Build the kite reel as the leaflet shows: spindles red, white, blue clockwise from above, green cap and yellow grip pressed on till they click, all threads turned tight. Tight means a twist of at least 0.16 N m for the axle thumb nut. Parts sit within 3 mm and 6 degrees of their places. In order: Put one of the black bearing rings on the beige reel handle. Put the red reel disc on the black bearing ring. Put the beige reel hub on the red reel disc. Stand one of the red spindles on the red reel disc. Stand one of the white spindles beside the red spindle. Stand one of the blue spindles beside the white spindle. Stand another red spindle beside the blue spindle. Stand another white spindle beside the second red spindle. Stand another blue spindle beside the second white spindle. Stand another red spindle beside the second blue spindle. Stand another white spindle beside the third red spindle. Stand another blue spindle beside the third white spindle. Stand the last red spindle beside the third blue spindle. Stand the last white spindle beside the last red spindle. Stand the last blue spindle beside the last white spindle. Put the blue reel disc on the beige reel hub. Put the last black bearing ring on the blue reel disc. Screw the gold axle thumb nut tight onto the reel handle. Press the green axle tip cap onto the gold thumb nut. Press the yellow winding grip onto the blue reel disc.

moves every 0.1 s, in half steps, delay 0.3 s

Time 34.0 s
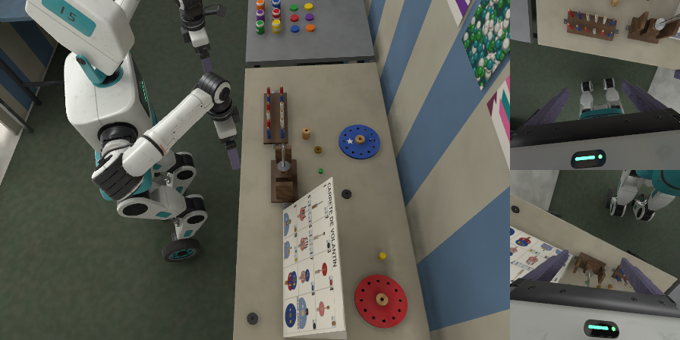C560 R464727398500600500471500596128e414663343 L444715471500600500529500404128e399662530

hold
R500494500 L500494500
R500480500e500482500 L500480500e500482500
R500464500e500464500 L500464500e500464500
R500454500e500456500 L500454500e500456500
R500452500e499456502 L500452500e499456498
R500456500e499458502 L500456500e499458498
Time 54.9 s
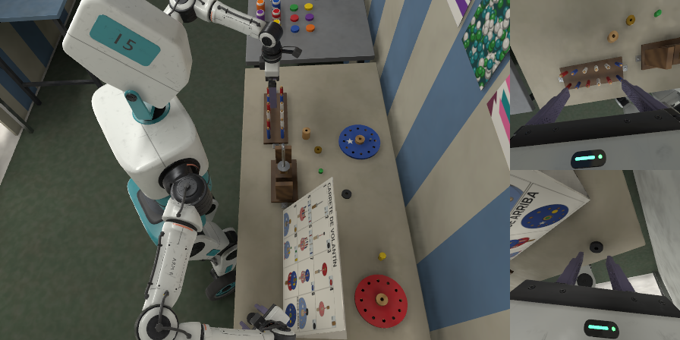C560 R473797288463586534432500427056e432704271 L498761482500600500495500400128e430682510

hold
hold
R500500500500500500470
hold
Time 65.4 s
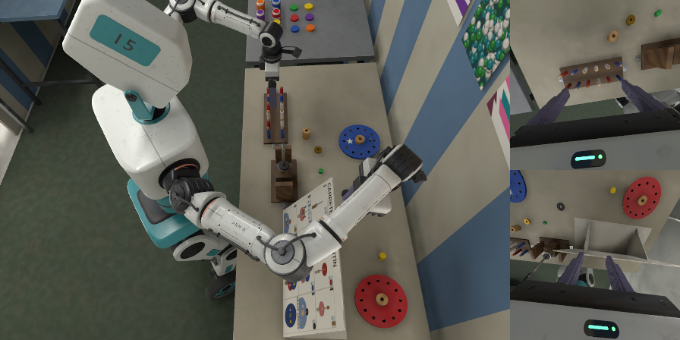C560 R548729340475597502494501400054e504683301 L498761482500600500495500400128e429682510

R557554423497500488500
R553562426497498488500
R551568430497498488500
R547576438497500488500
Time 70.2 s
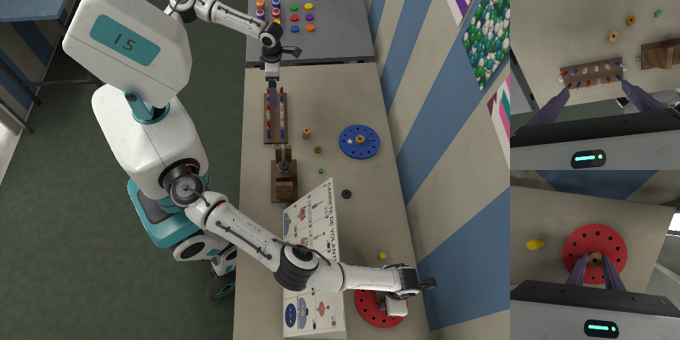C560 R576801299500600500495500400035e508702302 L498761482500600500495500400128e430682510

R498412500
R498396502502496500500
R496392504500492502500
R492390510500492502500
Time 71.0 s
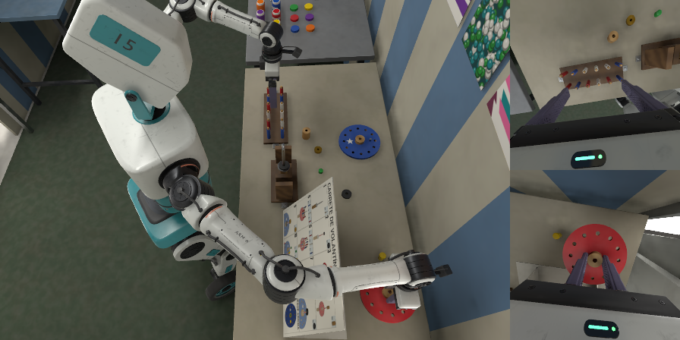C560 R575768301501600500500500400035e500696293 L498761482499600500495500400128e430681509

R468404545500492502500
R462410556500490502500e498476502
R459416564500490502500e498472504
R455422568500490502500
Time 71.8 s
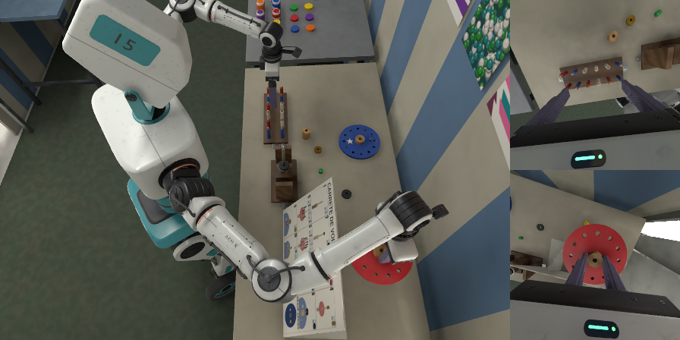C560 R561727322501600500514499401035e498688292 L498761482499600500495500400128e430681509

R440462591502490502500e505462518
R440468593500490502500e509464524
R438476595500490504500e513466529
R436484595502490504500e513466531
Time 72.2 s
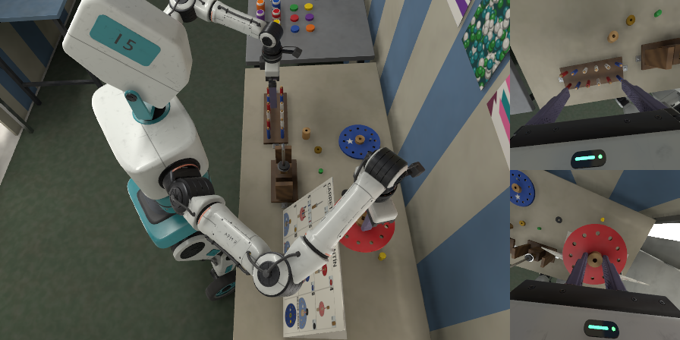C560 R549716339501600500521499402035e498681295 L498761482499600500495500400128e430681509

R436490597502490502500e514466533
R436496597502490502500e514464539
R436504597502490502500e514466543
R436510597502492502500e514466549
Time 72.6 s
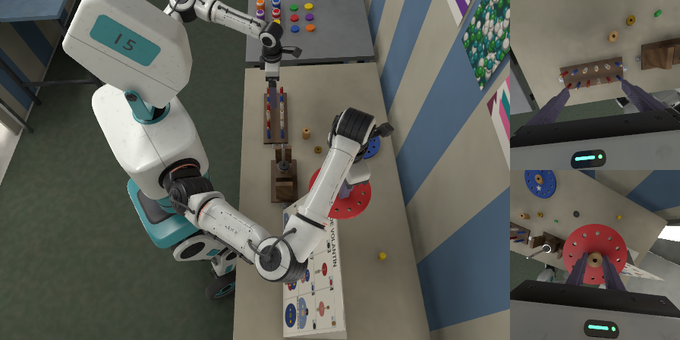C560 R536711359501600499528499404035e501674302 L498761482500600500495500400128e430681509

R436516597502492502500e517466555
R436524595502490504500e517470559
R436532593502490504500e517472563
R440542591502490502500e517478567
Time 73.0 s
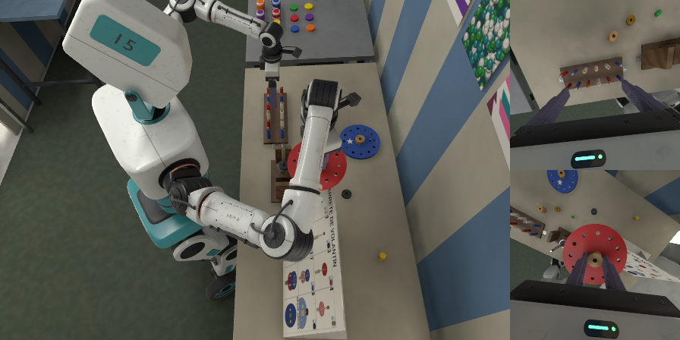C560 R523712380502600499534499406035e504666312 L498761482500600500495500400128e430681509

R444552585502490502500e517486569
R451566570502492502500e517498561
R462572556502492502500e516506551
R477560533
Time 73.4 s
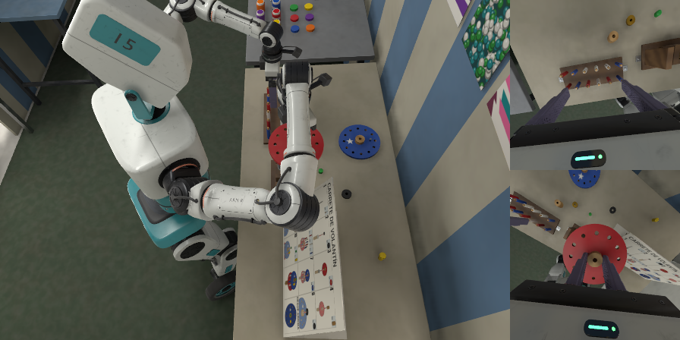C560 R511720399501600499541499409035e508661327 L498761482500600500495500400128e430681509

R489542515
R496522504502498502500
R498508500500498502500
hold
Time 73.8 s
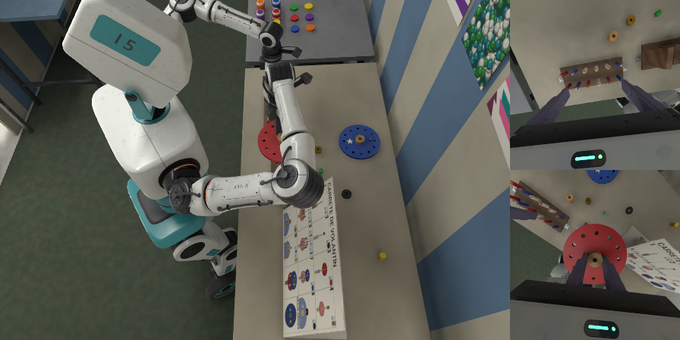C560 R504733409501600500545499411035e511662334 L498761482500600500495500400128e430681509

R500498502
hold
hold
hold
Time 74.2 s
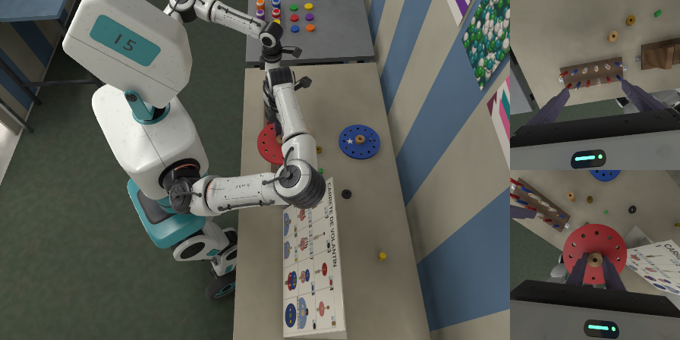C560 R504734409500600500546500411035e511663334 L498761482500600500495500400128e430681509

R500500500500504500500
R500502500502508498500
R500504500502508498500
R500506500
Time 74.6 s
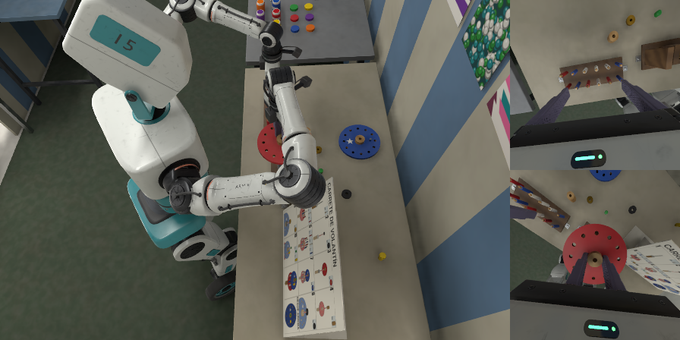C560 R504734409500600500544500410035e511663334 L498761482500600500495500400128e430681509

R500508500
R500510500
R500510500
R500508500
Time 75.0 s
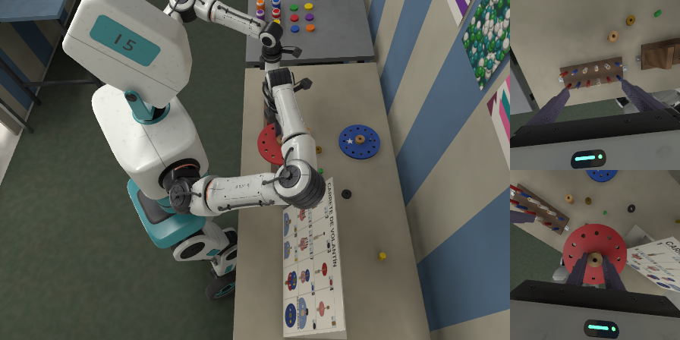C560 R504736409501600501541500409035e511663334 L498761482500600500495500400128e430681509

R500508500
R500510500
R500510500
R500510500
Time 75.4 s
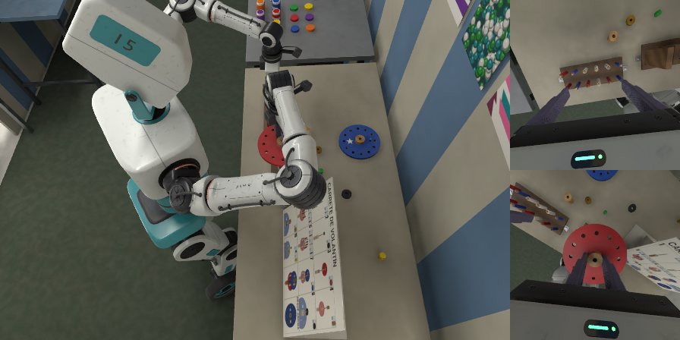C560 R504738409501600501541500409035e512664334 L498761482500600500495500400128e430681509

R500508500
R500508500
R500508500
R500510500
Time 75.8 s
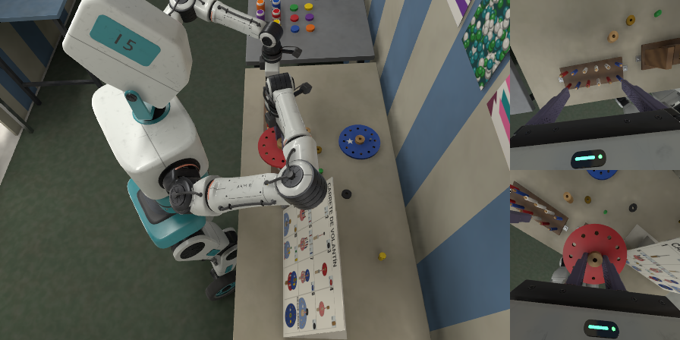C560 R504740409501600501541500409035e512665334 L498761482500600500495500400128e430681509

R500508500
hold
hold
hold
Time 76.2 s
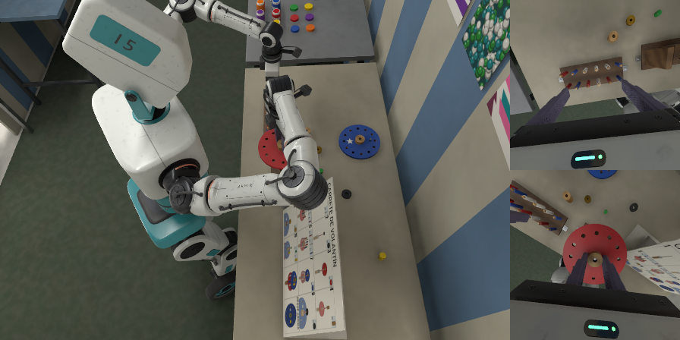C560 R504742409501600501541500409035e513666335 L498761482500600500495500400128e430681509

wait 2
R502498502
R502500502
R500510502
R500522500
R500542500
R500560500e509514512
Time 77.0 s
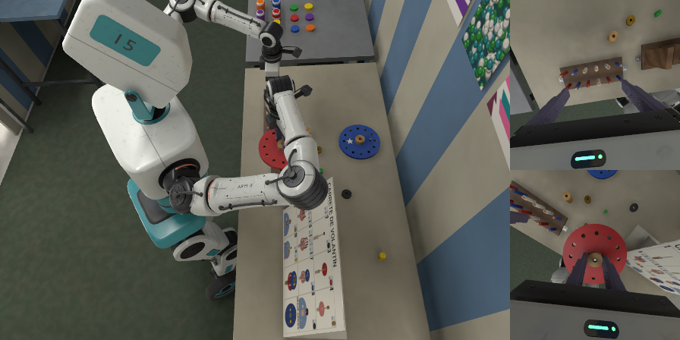C560 R504743409501600501541500409035e513666335 L498761482500600500495500400128e430681509

R500570500
R500572500
R500568500
R500556500
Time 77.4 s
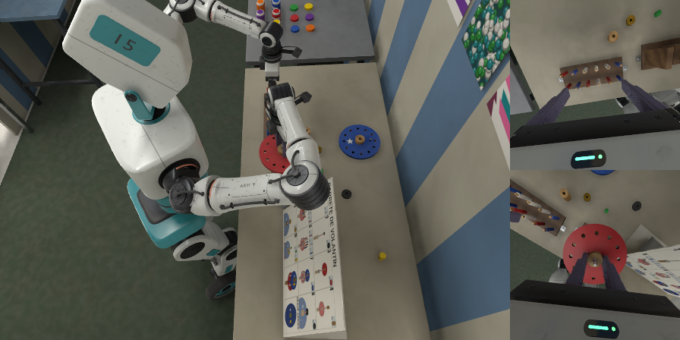C560 R504753409501600501541500409035e515670337 L498761482500600500495500400128e430681509

R500538500
R500522500
R500510500
hold
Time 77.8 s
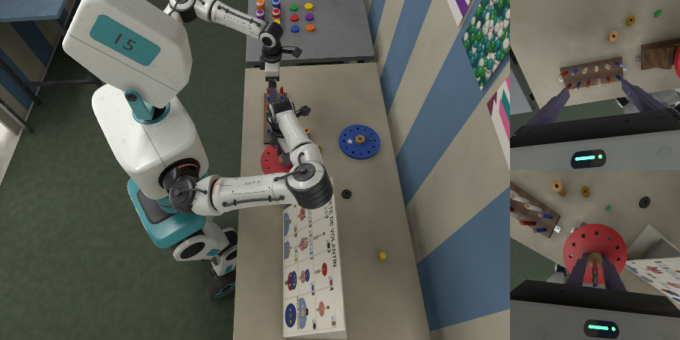C560 R504767409501600501541500409035e518675339 L498761482500600500495500400128e430681509

hold
hold
R500498500500500500513
hold
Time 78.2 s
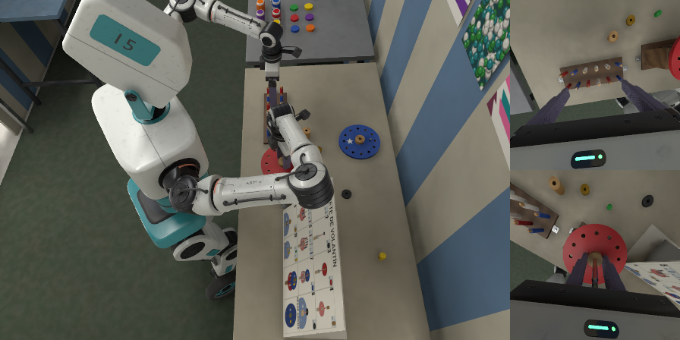C560 R504769409501600501541500409035e518676340 L498761482500600500495500400128e430681509

hold
R500500500
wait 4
R500488500
R500472500
R500448500
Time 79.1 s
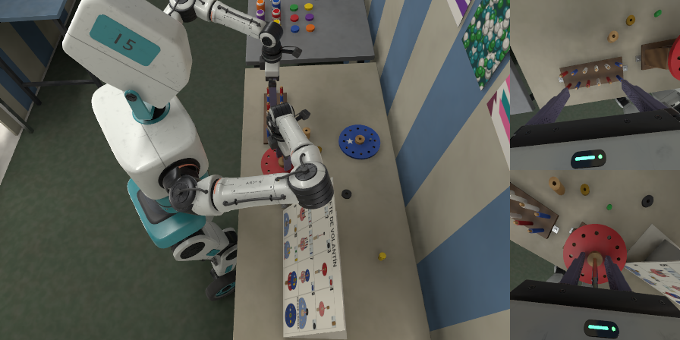C560 R504769409501600501541500409048e518676340 L498761482500600500495500400128e430681509

R500426500
R500410500e479458487
R502402496498500500500
R509404484498498500500
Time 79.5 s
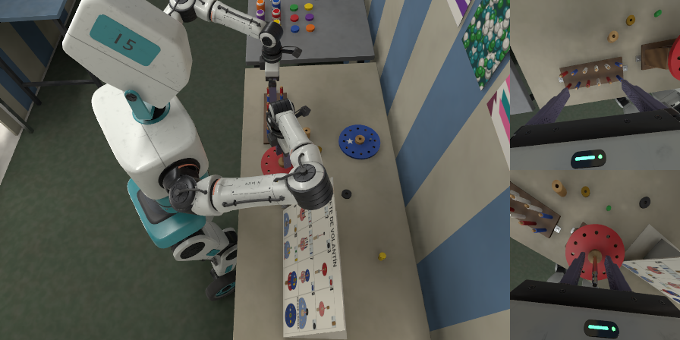C560 R504761409501600501541501409048e516672337 L498761482500600500495500400128e430681509

R519410469
R530422451498496502500
R539436436
R541458432498496500500
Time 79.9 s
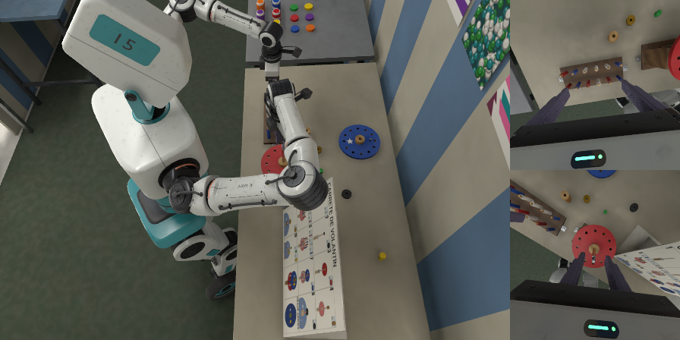C560 R506740407501600501542500409048e511665331 L498761482500600500495500400128e430681509

R539478436
R528498455498498500500
R513512477
R504512494
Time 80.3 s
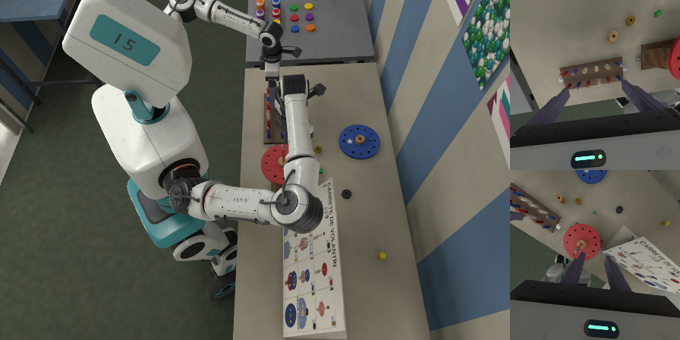C560 R514728394500600501545500410048e508668317 L498761482500600500495500400128e430681509

hold
hold
hold
B500500496
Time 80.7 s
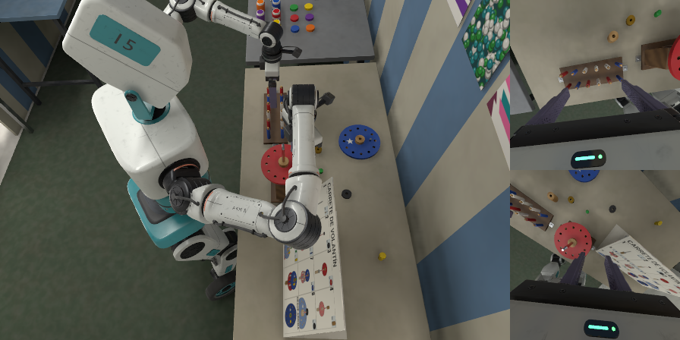C560 R516729389500600500545500411048e508670315 L498761482500600500495500400128e430681509

B501500486
B502500472
R502502496 L502500498 B502500458
B503500446
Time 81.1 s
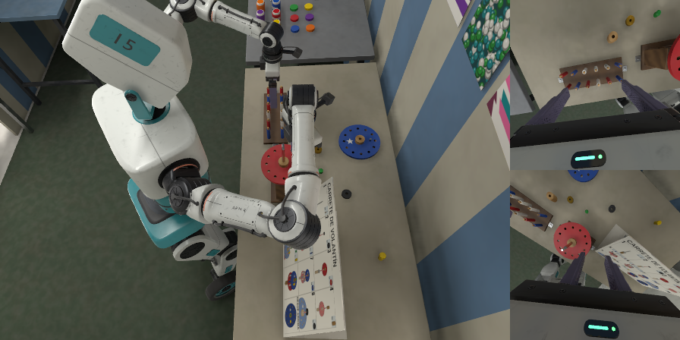C560 R516729387500600500543499410048e507670313 L500761480500600500493500400128e432681509

B503500437
L502500498 B504500431
B504500428
R499500498 L499500498501502498500 B504499429
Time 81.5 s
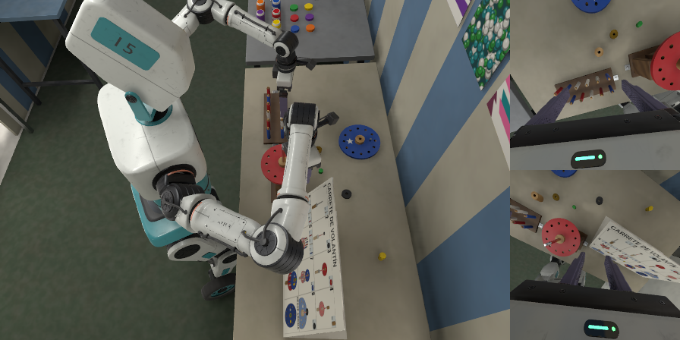C560 R515729370500600500529500404048e494670298 L513761464499600500478500403128e451681504

B504499434
L500498500500500500500 B503500441
L501500502 B502500451
R499498503 B502500463
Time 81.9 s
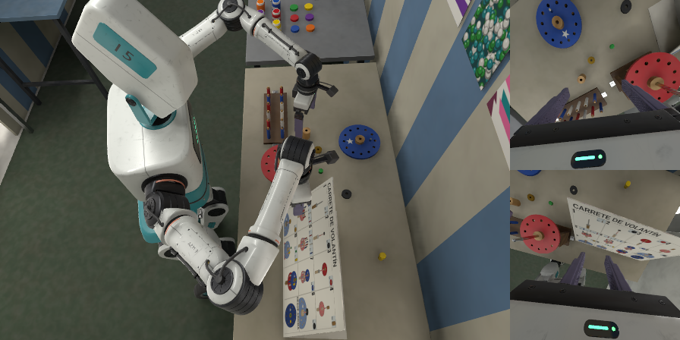C560 R509729347500600500508500400048e473670281 L528761439500600500457500410128e475681491

R501498502 L499500503 B502500477
R502500503e500492504
L500500504
hold
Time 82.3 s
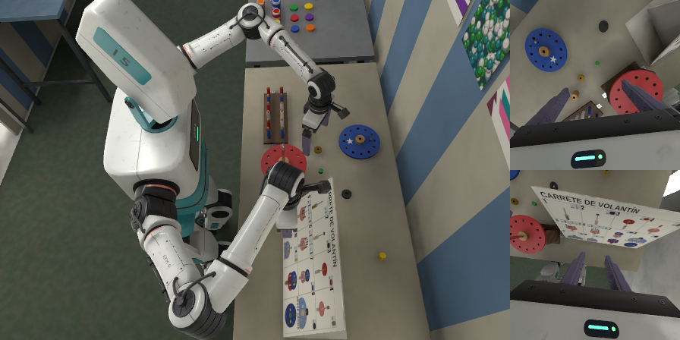C560 R504729335500600500496500400048e460670275 L533761425500600500447500415128e487681483

hold
hold
hold
hold
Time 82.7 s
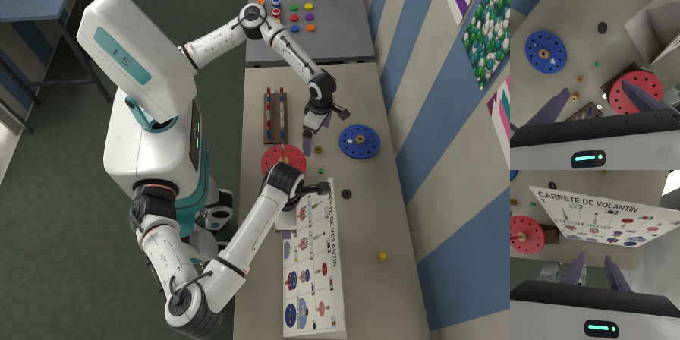C560 R504729336500600500496500400048e460669275 L533761425500600500447500415128e487681483

L500494507
L497490518
L492502545
L489522570
L486542584
